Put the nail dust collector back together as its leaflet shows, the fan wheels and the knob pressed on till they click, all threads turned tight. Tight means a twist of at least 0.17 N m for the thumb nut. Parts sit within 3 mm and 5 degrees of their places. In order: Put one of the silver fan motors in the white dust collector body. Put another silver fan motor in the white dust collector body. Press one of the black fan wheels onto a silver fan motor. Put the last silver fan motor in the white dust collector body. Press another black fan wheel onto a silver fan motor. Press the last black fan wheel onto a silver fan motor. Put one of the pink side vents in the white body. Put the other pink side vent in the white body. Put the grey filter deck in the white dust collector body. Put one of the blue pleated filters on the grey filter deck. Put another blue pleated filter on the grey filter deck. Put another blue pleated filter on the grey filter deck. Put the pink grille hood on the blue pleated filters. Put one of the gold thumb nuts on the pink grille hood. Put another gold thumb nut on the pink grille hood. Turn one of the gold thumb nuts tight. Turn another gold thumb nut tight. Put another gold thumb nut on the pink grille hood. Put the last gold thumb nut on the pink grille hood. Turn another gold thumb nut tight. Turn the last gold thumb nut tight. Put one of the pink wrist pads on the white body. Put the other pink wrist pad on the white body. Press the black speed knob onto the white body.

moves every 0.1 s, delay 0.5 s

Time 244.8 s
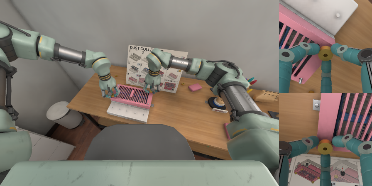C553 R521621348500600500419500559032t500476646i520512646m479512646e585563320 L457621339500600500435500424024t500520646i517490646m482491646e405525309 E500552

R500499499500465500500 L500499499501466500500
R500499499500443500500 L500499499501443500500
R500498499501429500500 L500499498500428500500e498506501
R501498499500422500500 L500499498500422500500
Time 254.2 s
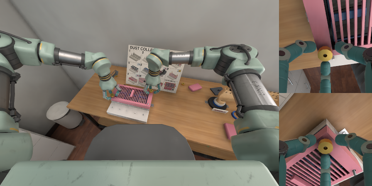C553 R521621348500600500530500405036t500474646i523514646m477513646e584545321 L457621339500600500596500529036t500526646i523487646m478487647e400533309 E500552

R500498498500419500500 L501498499501418500500e497513500
R500498499500419500500 L501498498500418500500
R501499498500419500500 L500499498500418500500
R501499499500418500500 L501499499500418500500
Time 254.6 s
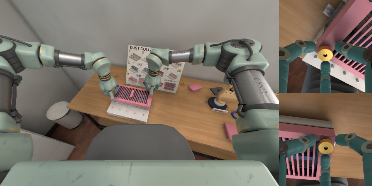C553 R521621348500600500591500458036t500474646i523514646m477513646e583541321 L457621339500600500544500590036t500526646i523487646m478487647e399537308 E500552

R501499499500418500500 L500499499500418500500
R500499499500418500500 L501499499500419500500
R500499499500418500500 L500499499500419500500e498516500
R500498499500418500500 L500499499500419500500
